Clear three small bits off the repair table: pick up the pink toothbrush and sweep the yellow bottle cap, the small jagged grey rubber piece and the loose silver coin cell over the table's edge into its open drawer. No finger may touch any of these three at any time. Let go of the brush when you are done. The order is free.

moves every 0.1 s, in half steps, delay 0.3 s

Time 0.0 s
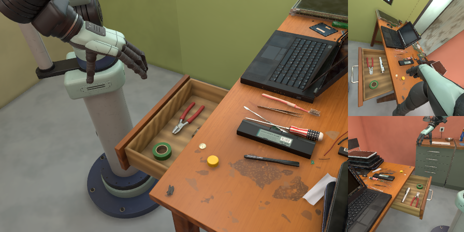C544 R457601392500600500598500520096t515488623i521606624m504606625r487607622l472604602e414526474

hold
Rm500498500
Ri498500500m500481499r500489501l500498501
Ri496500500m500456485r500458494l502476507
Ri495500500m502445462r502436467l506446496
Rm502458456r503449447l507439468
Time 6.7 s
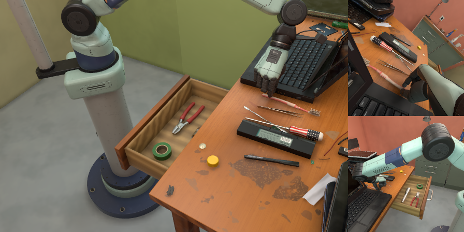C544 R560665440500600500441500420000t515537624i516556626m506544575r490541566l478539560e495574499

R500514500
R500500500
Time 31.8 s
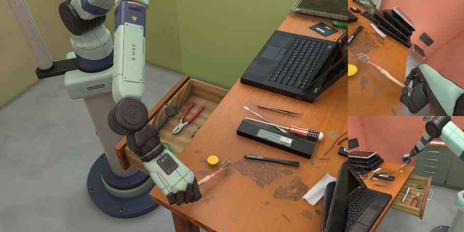C544 R490663349508599488572486432000t519536606i519555608m506545563r490543556l478541551e468563450

R468504533498488502500
R460502543500492502500
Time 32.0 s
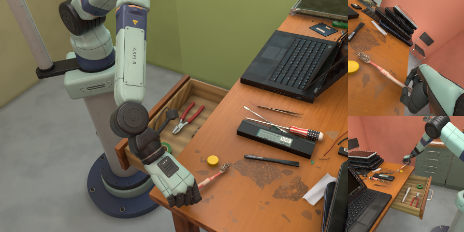C544 R490666349507599487573486433000t519536606i519555608m506545563r490543556l478541551e468564450

R454500551
R447500556
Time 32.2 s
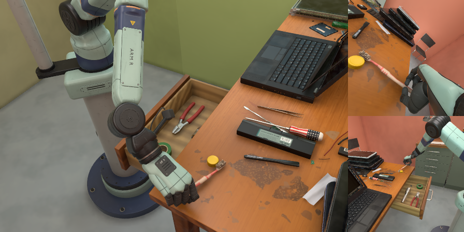C544 R488667351507599486575486436000t519536606i519555608m506545563r490543556l478541551e468563449

R443500559
R444500561
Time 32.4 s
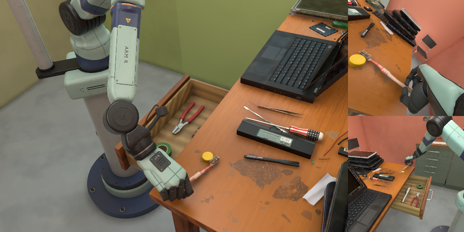C544 R484667355507599487577486437000t519536606i519555608m506545563r490543556l478541551e466561450

R443500559
R447500556
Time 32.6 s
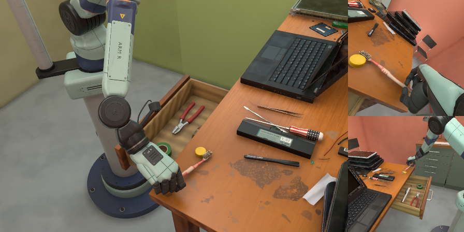C544 R479667360507599487577487437000t519536606i519555608m506545563r490543556l478541551e465558452

R458500544
R472500531e496490511
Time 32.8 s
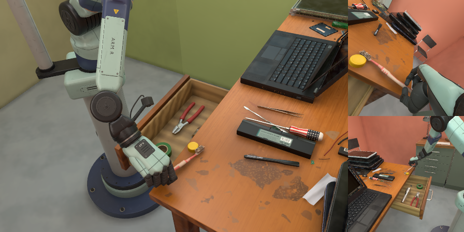C544 R474667365507599487577487437000t519536606i519555608m506545563r490543556l478541551e463555454

hold
R495500507
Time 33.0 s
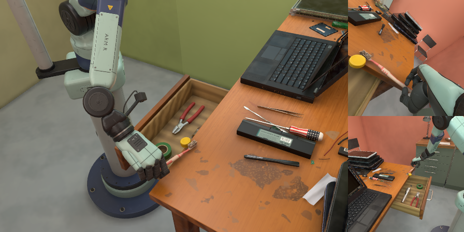C544 R470667370507599487577487437000t519536606i519555608m506545563r490543556l478541551e462552455

hold
hold
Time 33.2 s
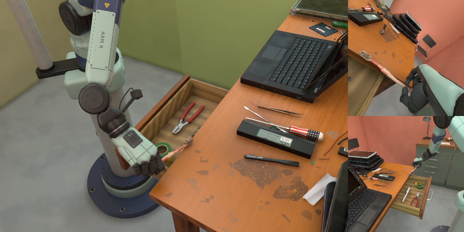C544 R468667372507599487577487437000t519536606i519555608m506545563r490543556l478541551e461551456

hold
R500486498507500494500
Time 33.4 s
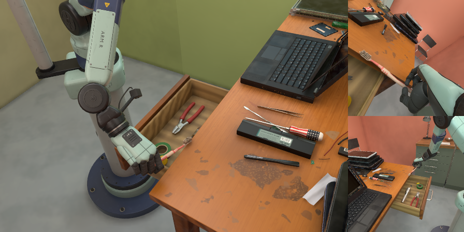C544 R467667373507599487577487437000t519536606i519555608m506545563r490543556l478541551e461551457

R503472495512500491500
R515464486518502490500
R533468481519504494500
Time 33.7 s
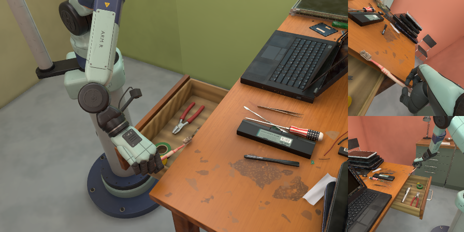C544 R467667373506599487577487437000t519536606i519555608m506545563r490543556l478541551e461551457

R553484472516504501500
R569498467512506508500
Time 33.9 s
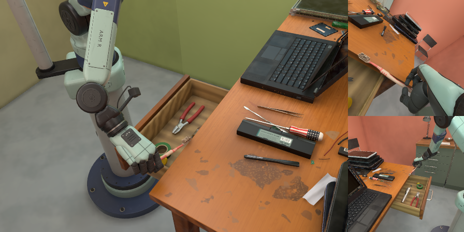C544 R467665373509599490577487437000t519536606i519555608m506545563r490543556l478541551e460550456

R576510463509506512500
R574514466507506513500
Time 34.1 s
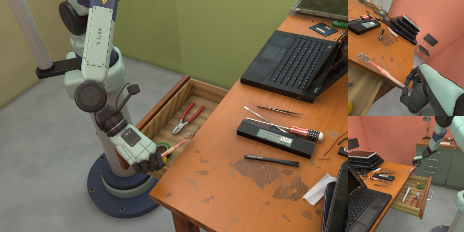C544 R470662371511599496576489436000t519536606i519555608m506545563r490543556l478541551e459550456

R556522474503504512500
R537526484
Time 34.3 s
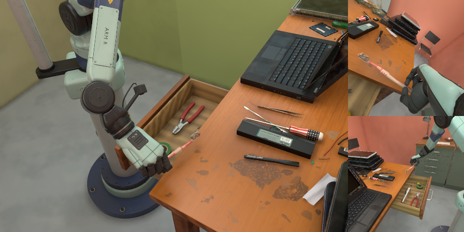C544 R475661369510600500575493434000t519536606i519555608m506545563r490543556l478541551e461551456

R517530492497500505500
R508532498497500503500
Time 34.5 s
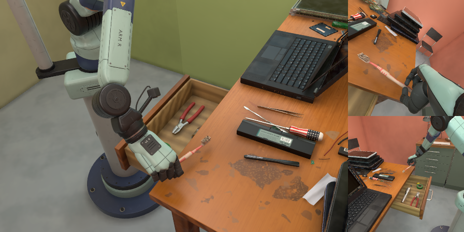C544 R481663366506600502574497433000t519536606i519555608m506545563r490543556l478541551e465555456

R502532500497500503500
R500528500497500503500
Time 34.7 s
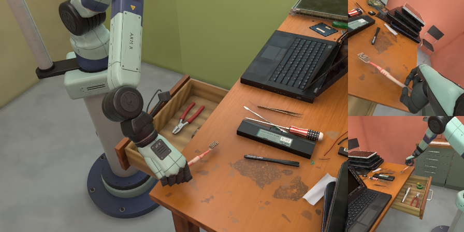C544 R485665364503600503573500432000t519536606i519555608m506545563r490543556l478541551e468558456

R500518500
R500512500t501514492i502486491
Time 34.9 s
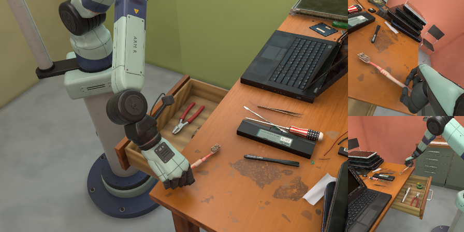C544 R486667364502600502574500432000t519536606i519555608m506545563r490543556l478541551e469559455

Rt500505497i500495497
Rt500499500i500501500
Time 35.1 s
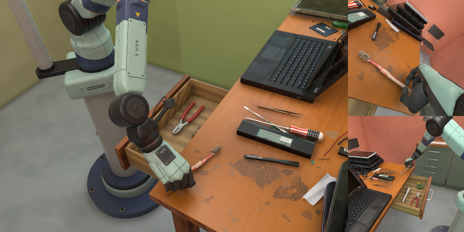C544 R486670364501600501574500432000t519536606i519555608m506545563r490543556l478541551e469560454

Rt500497501i500503500
Rt500495501i500505500
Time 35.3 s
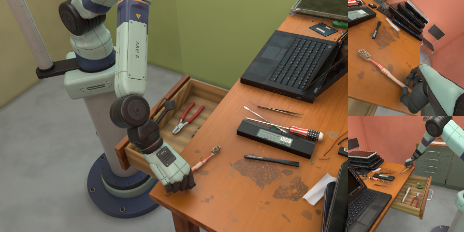C544 R486671364501600500574500432000t519536606i519555608m506545563r490543556l478541551e469561454

Rt499491499i499512500m500499505r500498503l500500501
Rt499491500i499510500m500500506r500499503l501498505
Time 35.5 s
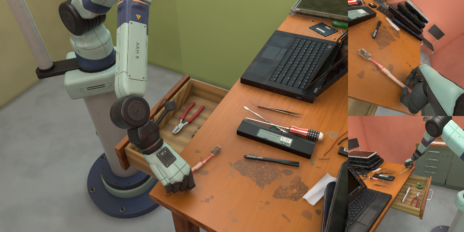C544 R486671364501600500573500432000t519535606i519555608m506545563r490543556l478541551e470561454

Rt499496500i499506500m500500506r500498506l500499504
Rt499500500i499501500m500500506
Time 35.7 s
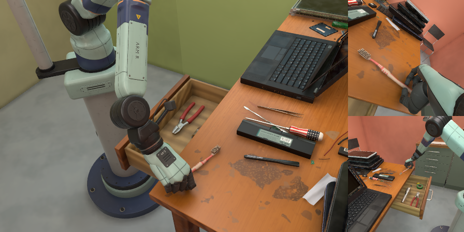C544 R486671364500600500574500432003t519533607i519558608m506545563r490543556l478541551e470561454

Rm500499505l500500502
Rr500500502
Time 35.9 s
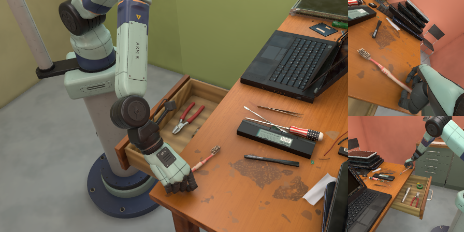C544 R486671364500600500574500432010t518528606i519564608m506544566r490542558l478541552e470561454

Rr500500502
Rm500500501r500500502l501500502
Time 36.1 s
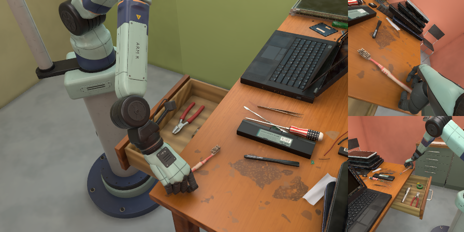C544 R486671364500600500574500432015t518526607i518567608m506545570r490541562l478540555e470561454

Rr500500502
hold
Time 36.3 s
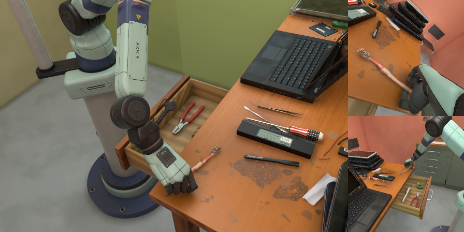C544 R486671364500600500574500432013t517527606i517567608m506544573r490541563l478540557e470561454

R500494500l500500501
R500482500l500499501
R500466502
R497454503
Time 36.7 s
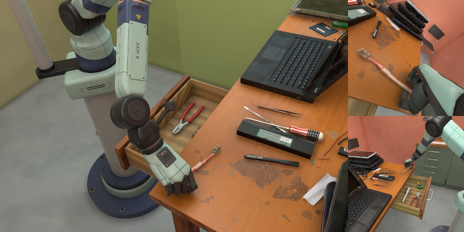C544 R486671364500600500574500432013t517527606i517567608m506544574r490541565l479540558e470561454

R491442508t499489502i498512500
R481434516t498484510i498520514
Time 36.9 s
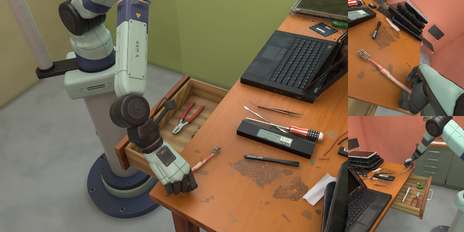C544 R486670364500600500574500432013t517527606i517567608m506544574r490541565l479539559e469560455

R471426527t499477516i498531517
R462418535t499471514i500528512
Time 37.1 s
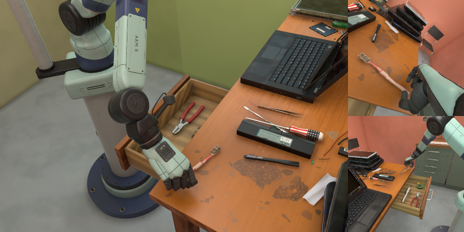C544 R486666364500600500574500432014t517527606i517567608m506544574r490541565l479539559e469559456

R456414542t501478507
R452412543t500486500
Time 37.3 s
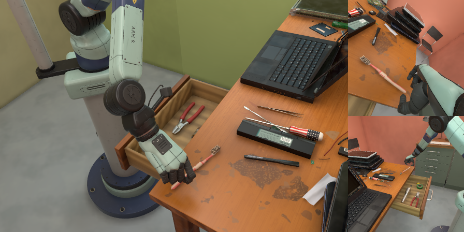C544 R484660365500600500573500432033t516515613i515583617m506544574r490541565l479539559e468555459

R459424539i500501500
R467442530t499498500
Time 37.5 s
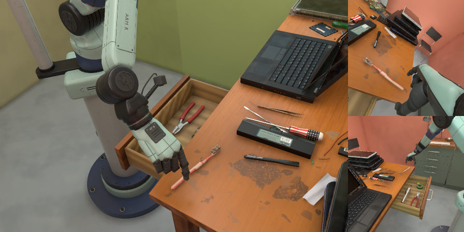C544 R481653369501600500573500432062t516496624i515603624m506544574r490541565l479539559e465550463

R481464518t499499500
R490482508
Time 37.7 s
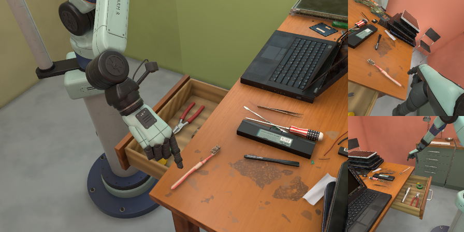C544 R477645372501600500573499432070t516489623i516606624m506544574r490541565l479539559e462545468

hold
hold
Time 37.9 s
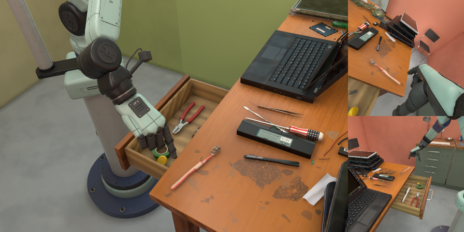C544 R474640375501600500573499432072t515488623i515606624m506544574r490541565l479539559e459541472

hold
hold
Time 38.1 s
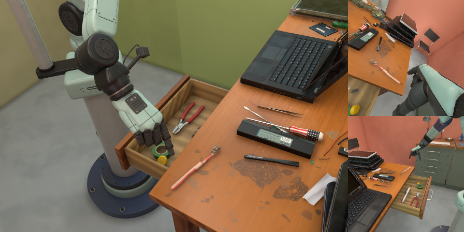C544 R473639375501600500573500432072t515488623i515606624m506544574r490541565l479539559e458539473

hold
hold
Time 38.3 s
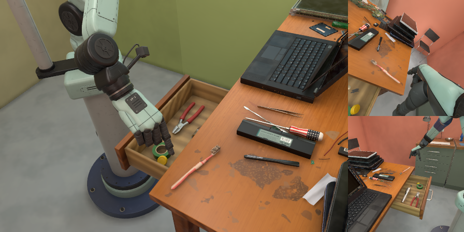C544 R473639375500600500573500432072t515488623i515606624m506544574r490541565l479539559e458539474

hold
hold
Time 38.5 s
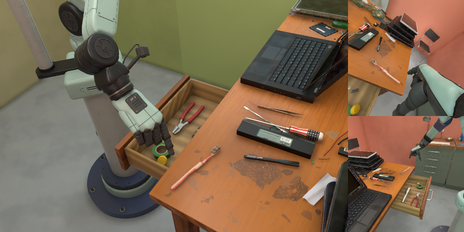C544 R473639375500600500573500432072t515488623i515606624m506544574r490541565l479539559e458539473

hold
hold
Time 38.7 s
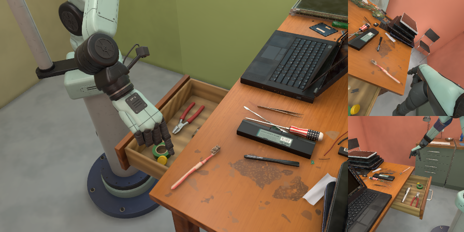C544 R473639375500600500574500432072t515488623i515606624m506544574r490541565l479539559e458539473

hold
hold
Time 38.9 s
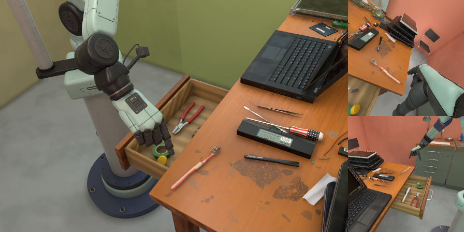C544 R473639375500600500574500432072t515488623i515606624m506544574r490541565l479539559e458539473

done
